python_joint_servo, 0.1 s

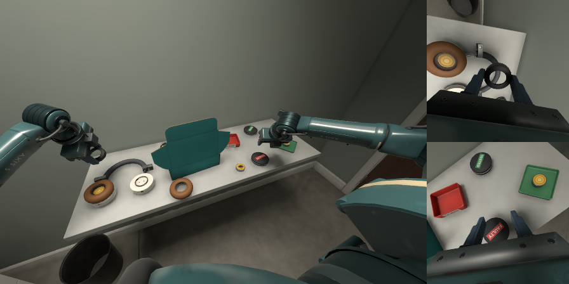R joints 75 80 -87 109 -128 62 66, 494 -458 88, 51 -25 -82, -44 -90 -1, 55. L joints 68 29 -53 76 -130 87 116, 642 203 136, 42 -2 -91, 90 -15 42, 55. Torso joints 357. Base. Head -23 38. Camera 109 -34 498, 73 -31 -61, -39 -92 0
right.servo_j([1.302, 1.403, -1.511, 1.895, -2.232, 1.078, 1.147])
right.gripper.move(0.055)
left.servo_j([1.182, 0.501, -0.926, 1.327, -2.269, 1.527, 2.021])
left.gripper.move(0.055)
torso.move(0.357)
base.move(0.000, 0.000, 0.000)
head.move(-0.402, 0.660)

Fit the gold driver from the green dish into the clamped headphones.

right.servo_j([1.292, 1.412, -1.489, 1.742, -2.181, 1.036, 1.062])
left.servo_j([1.182, 0.501, -0.926, 1.326, -2.269, 1.527, 2.020])
left.gripper.move(0.046)
